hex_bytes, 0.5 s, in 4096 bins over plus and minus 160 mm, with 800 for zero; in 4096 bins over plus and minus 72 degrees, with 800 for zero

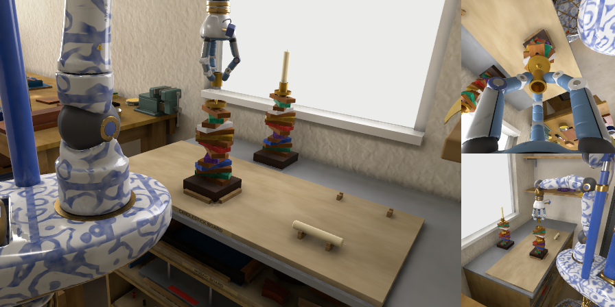R -27 149 961, 2 100 0, -99 2 16, 23, tips 0 -19 146, 16 10 146, -18 9 146. Base. Camera 499, 2 36 93, 100 -5 0

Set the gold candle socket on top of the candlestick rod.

80780498980A7E37FFF1A800800800800800800800800800800800800
